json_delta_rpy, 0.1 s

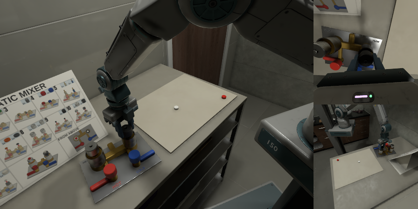R 535 -337 100, 1 0 -100, -84 -54 -1, 41. Base. Camera 542 142 571, -21 -76 -62, -94 32 -8

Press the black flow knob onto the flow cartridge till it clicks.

{"arm": {"position": {"x": -0.1, "y": 0.0, "z": -3.5}, "grip": 0.01}}
